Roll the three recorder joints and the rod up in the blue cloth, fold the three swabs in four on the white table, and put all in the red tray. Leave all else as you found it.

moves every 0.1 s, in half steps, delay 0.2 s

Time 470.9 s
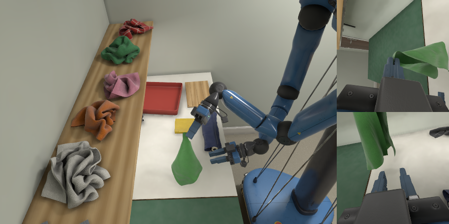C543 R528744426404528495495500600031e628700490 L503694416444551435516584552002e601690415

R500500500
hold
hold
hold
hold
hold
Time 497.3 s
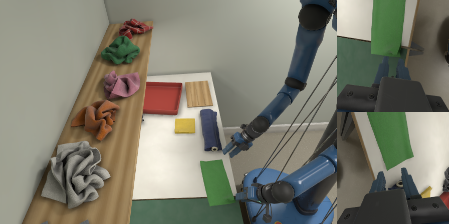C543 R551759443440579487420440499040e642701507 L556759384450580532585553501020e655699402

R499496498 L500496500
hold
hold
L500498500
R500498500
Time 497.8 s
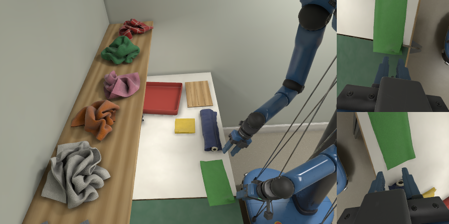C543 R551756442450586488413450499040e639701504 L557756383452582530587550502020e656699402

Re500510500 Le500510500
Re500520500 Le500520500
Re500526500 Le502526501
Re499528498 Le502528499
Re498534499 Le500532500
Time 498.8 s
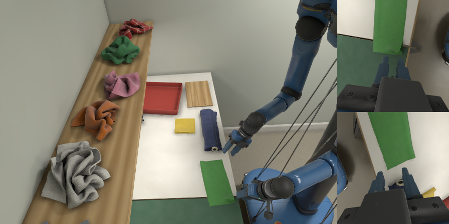C543 R552756442450586488414450499040e639713503 L557756383452582530587550501020e656710402

Re494536493 Le495536497
R500500500e494532493 Le495532497
Re494526493 L500502500e495528497
Re494520495 Le495522497
R500502500
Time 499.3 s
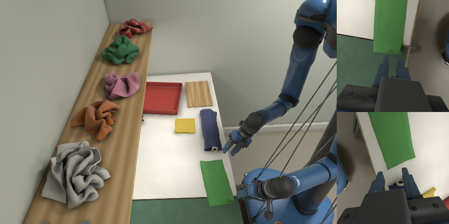C543 R552756442450586489414450499040e638723502 L557756383452582530587550502020e655721401

hold
hold
hold
R504502499499498504500 L499500502503486495506
R506502498497498509497 L497500505503472489511
R512504499495498512500 L496502507504468486500
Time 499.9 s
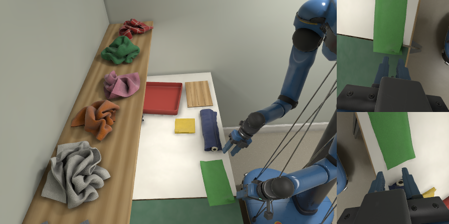C543 R552756442450586488414450499040e637725502 L557756383452582530587550502020e655723401

R518508499497496511500 L494502508504466486517
R520510498497496511500 L493502511505466488500
R522512496495496510500 L492502515505466488511
R524514495495496510497 L488504516504466486500
R526514495495496512496 L487504519504466486505
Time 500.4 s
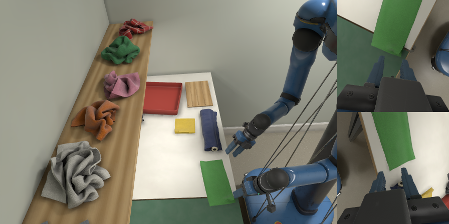C543 R555757441442580485419441498037e643725508 L555756385455587519587539530037e656723398

R526512496495496512500 L486504523504466486500
R524512497497498511500 L486506523505468488506
R520512498497498511500 L484506523505468488500
R516510497495496512497 L482506524506466486506
R512506499495496512500 L483508526506466486500
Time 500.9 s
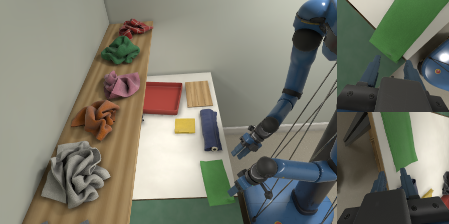C543 R562761440434573480426433498033e647723517 L552758391461592509577527558054e651724394

R508504498497498509500 L483508526505466488505
R504502501497498505500 L483508526505466488500
R502500499 L483508528504468486506
L481510528504468486500
L481510527504466486506
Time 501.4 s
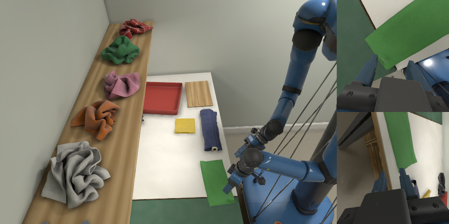C543 R565763440429566475433426499030e649722522 L547760398471596502556515581065e640725392

L483510526507466488500
L483510526507466488505
L484512523504468486500
L486512523504468486506
L485512521505466488500
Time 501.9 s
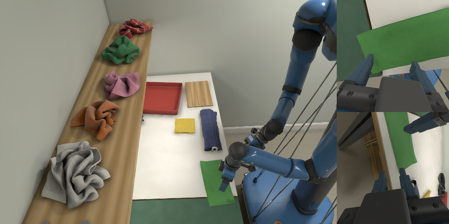C543 R565763440429566475433426499030e649722523 L542763405484599499529505596082e628725394

L485514521505468488500
L485522521503474491500
L487530520502480491500
L488534516500482494500
L491534511501484496500
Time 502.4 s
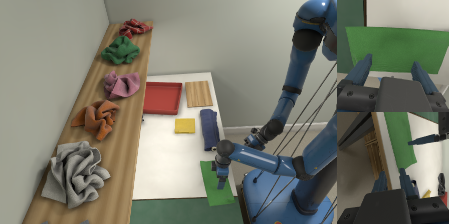C543 R565763440429566475433426499030e649722522 L537767411496600500500500600088e617723396

L496526507501490498500
L499516502
L500508500
L502504499
L502504499
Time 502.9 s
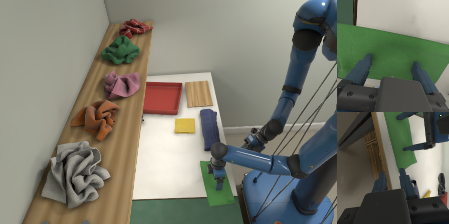C543 R565763440429566475432426499030e649722522 L535775414500600500488500599088e613722397

hold
hold
hold
L500504500499514498500
L498504501499528498500
L494504502500532500500
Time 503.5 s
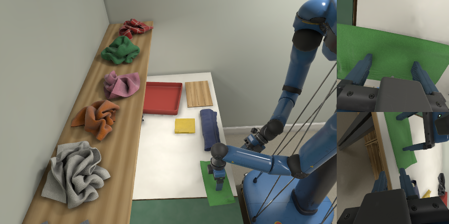C543 R565763440429566475433426499030e649722522 L535775414500600500489500599088e614722397

L492504502500534500500
L488504503500534500500
L487504504500534500500
L487504506500534500500
L487504506500534500500
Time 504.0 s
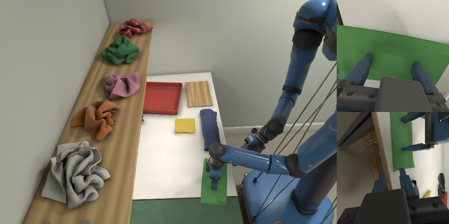C543 R565763440429566475433426499030e649722522 L533775415500600500519500598088e611722398

L485504506500534500500
L487504506500534500500
L487504506500534500500
L489504505500534500500
L492504507500534500500
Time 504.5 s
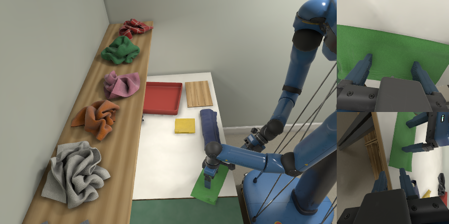C543 R565763440429566475433426499030e649722522 L529775417500600500549500587088e608720399

L495504506500534500500
L497504505500534500500
L500504506500534500500
L500504508500534500500
L500504506500532500500
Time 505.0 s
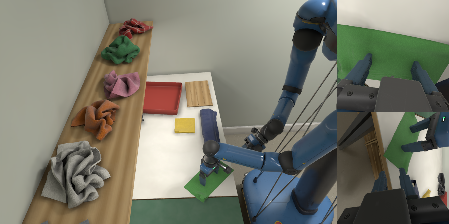C543 R565763440429566475433426499030e649722522 L527775418500600500573500568088e605719400

L500504506500532500500
L500504508500534500500
L500504508500534500500
L500504506498534501500
L500504506498534501500
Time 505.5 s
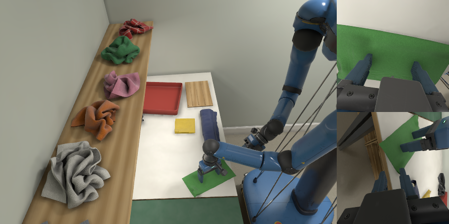C543 R565763440429566475433426499030e649722522 L527775420500600500590500543088e605719400

L502504506500534500500
L501504504500534500500
L501504504500534500500
L501504502500534500500
L502504501500532500500
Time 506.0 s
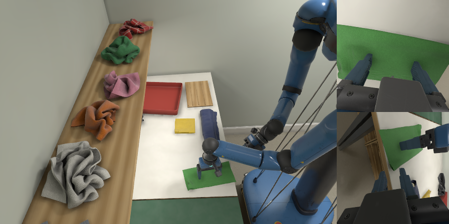C543 R565763440429566475433426499030e649722522 L527775422500600500599500513088e604719401

L502504499500520500500
hold
hold
L508504500500502500500
L515504500
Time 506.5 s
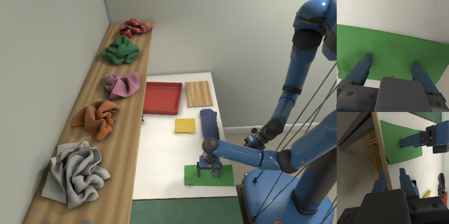C543 R565763440429566475433426499030e649722522 L527775423500600500600500495088e604719401

L523504500500502500500
L527504500
L525504499500502500500
L520504498
L513504500500502500500
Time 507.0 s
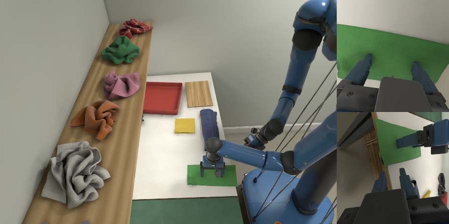C543 R565763440429566475433426499030e649722522 L532775423500600500600500494088e608720401

hold
L502504499
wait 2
L502498499
L502490499
L500482500
L500476500501500502492
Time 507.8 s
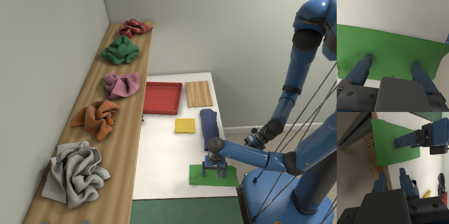C543 R565763440429566475433426499030e649722522 L534775423500600500600500493088e610721400

L504474499503500510500
L509474495505498517485
L516474491508496521500
L523474487509498522489
L529474485509498522500
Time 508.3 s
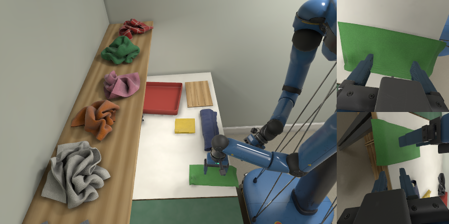C543 R565763440429566475432426499030e649722522 L534769422493600502600507494076e615722399

L531474485508498521493
L533476484508498521500
L535480485508498521492
L534486488508496521500
L532492488509496522500
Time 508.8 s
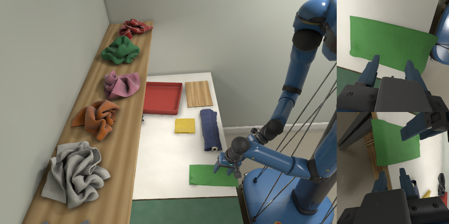C543 R565763440429566475432426499030e649722522 L542762418472596510596528497058e634725393

L533500490507500523500
R500500500500500500503 L535504492504502522496
R501502498 L539510493504502520500
R502504493500500500505 L542512494504504522500
R503506489 L542516494502504522500
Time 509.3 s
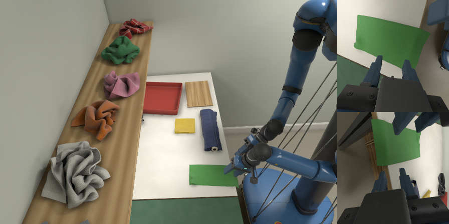C543 R565763440429566475433426499030e649722522 L552760415453587516588547501046e656723388

R504506484499500498507 L540516494502502522496
R504508484 L536516496504502522500
R502510487502500499503 L532514497504502522500
R503508489 L524510497502504522500
R502504491499500498500 L514506498502504520500
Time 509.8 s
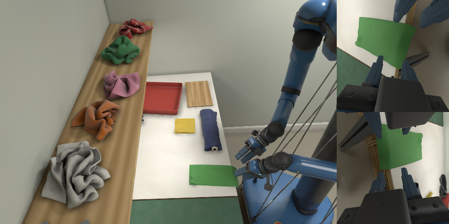C543 R566764436429566475432427499037e647722521 L563764413437575520577564501042e677716382

R501502496 L506502498502500514500
L502500501501500504497
L501500502500500500497
L498500501500500500497
L499500498500500500497
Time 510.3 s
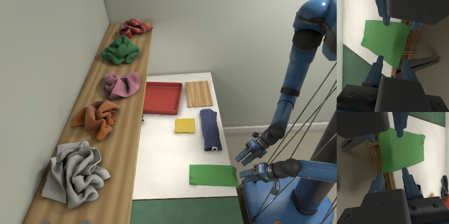C543 R566766434430567475431427499040e646723519 L567766413427565523567574501042e685711379

hold
hold
hold
R497506497500500500506 L498506499500500500508
R496514493500500500513 L496514493498498501514
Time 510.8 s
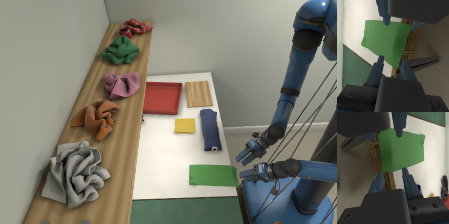C543 R566766435430567475431427499040e646723519 L567766413427565523567575501039e685711379

R495520489 L492520488
R492526488500500500520 L492526486499498502521
R490530488 L490530486499498502500
R489530493 L490530488498498501500
R490528495 L490526495498498501500
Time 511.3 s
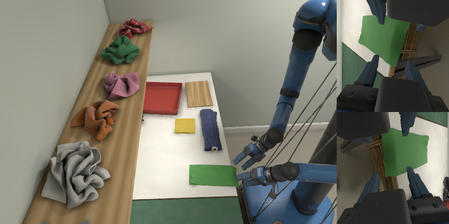C543 R565771432430567475432427499060e644723517 L565771410426564521566575501060e684712382

R489526499 L489524499
R489520499 L487522500
R487516500 L485516500
R479508500 L479508500
R473500502 L475500499
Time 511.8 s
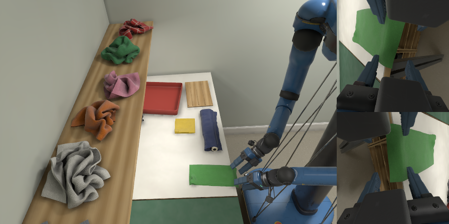C543 R562778431430567475431427499060e643724514 L561778409426564520565576501060e680714384

R473496500 L475496499
R477494500 L477494499
R485482500 L485482500
R496470499 L496470499
R500466500 L500466500
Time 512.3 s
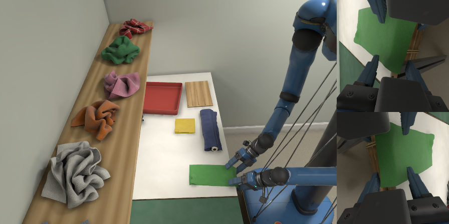C543 R555778431430567475431427498060e642725510 L555778409426564520565576501060e675717387

R500470500500500500485 L500470500500500500485
R504484499 L502484501
R508498500500500500470 L504500501500500500470
R513506500 L508506500
R515508500500500500478 L510508499500500500467
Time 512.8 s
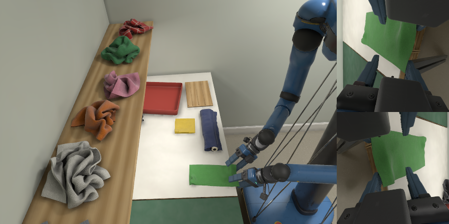C543 R555771431430567475431427499048e643725511 L555771409426564520566576501059e676717387

R513508500 L511506501
R511506501500500500491 L511506501500500500486
R509506502500500500490 L508506500
R508506500500500500495 L506506500500500500491
R508506500 L506506500
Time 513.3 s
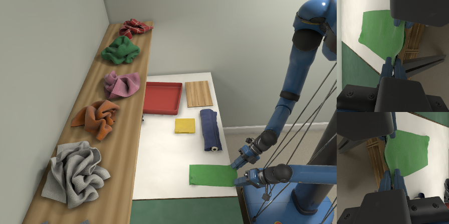C543 R559773431430567475431427499008e643724513 L558773409426564520566575501009e678715386

R506506500 L506506500
hold
L502502499
hold
hold
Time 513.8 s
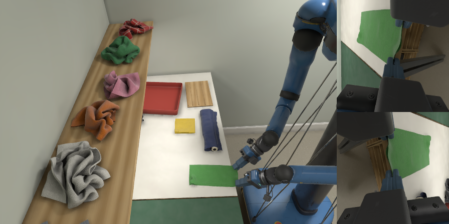C543 R560774431430566475432427499003e643724513 L559774409426564520565576501002e679715385

hold
R498492501501500496500 L496490501501500496500
R494480500500500494500 L492480500501500489500
R487472500500500494500 L485470500500500487500
R484468501500500492500 L484466501500500487500
R484470501500500487500 L484472503500500485500
R485476500501500481500 L484478503501500481500
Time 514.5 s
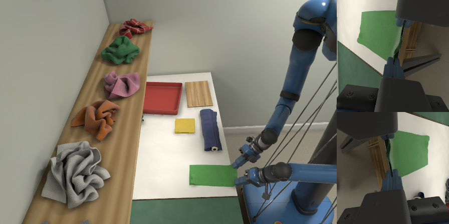C543 R559770431432569475429430498002e643724512 L558770409430568520570571501002e677716386

R485480500500500479500 L485480500500500479500
R484482501500500479500 L485482500500500479500
R484484503502500479500 L486484502500500479500
R486486502502502479500 L486486502500500477500
R485486500500502479500 L484488501500500477500
